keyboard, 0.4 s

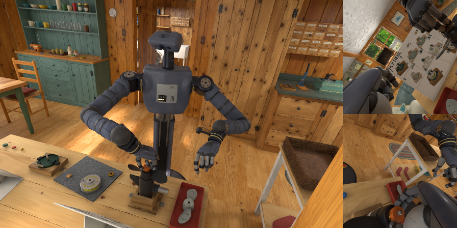R -68 585 617, 0 100 0, 92 0 39, 28, tips 15 25 124, 23 68 126, 7 68 125, -10 40 66, -21 39 60. L 168 563 581, -5 86 -51, 65 42 64, 40, tips 16 -9 115, 15 -84 117, 6 -43 74, -10 -40 66, -21 -39 59. Base. Camera 806, 3 46 89, 100 -7 0

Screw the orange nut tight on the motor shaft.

R> e7 x19 thumb 3 27 -8 index -2 -15 -5 middle -1 -13 -6 ring 0 0 -4 little 0 0 -4
